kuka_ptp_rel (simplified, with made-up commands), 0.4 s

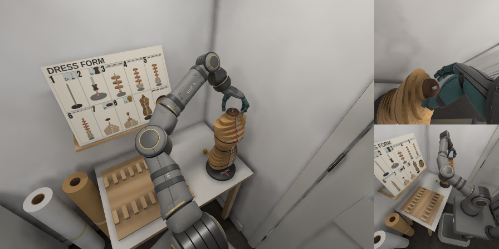R joints 9 74 -111 72 47 91 51, 263 -425 404, -4 -2 -100, -82 -57 4, 58, tips 13 4 105, 20 75 106, 5 74 105. Torso joints 551. Base. Camera -1 99 830, 52 -52 -67, -71 -71 0

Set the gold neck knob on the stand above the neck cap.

PTP_REL {A1 2.77, A2 -3.63, A3 -0.46, A4 -6.72, A5 -1.42, A6 3.02, A7 -0.07}
GRIP(48.6)
SET_thumb({thumb_x 0.0, thumb_y 5.2, thumb_z 0.0})
SET_index({index_x 0.0, index_y -3.2, index_z 0.0})
SET_middle({middle_x 0.1, middle_y -5.2, middle_z 0.0})
